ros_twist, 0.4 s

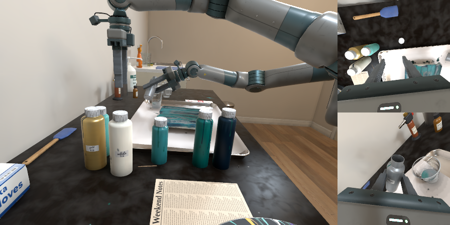R 855 248 124, 63 62 -47, 14 -69 -71, 45. L 640 520 214, 0 0 -100, 74 -67 0, 63. Camera 36 850 325, 70 -65 -30, -67 -74 5

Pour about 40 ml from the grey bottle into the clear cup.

right_twist: {linear: {x: -0.001, y: 0.001, z: 0.001}, angular: {x: -0.02, y: -0.01, z: 0.01}}
right_gripper: {position: 0.037}
left_twist: {linear: {x: 0.000, y: 0.000, z: 0.000}, angular: {x: 0.00, y: 0.00, z: 0.00}}
left_gripper: {position: 0.063}
